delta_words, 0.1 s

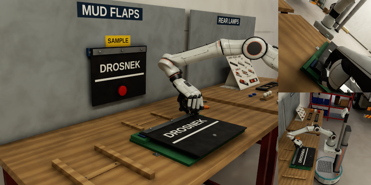R 265 417 1259, -1 100 0, 79 1 -61, 0, tips 25 50 154, 26 81 155, 9 62 103, -14 57 92, -30 56 83. Base. Camera 460, 0 23 97, 100 -1 0

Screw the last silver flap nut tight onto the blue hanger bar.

R right 1 down 1 near 1 tipaway 1 ccw 25 tipright 1 open 1t500499501i499502502m500500502r500500502l500500502 B500500500
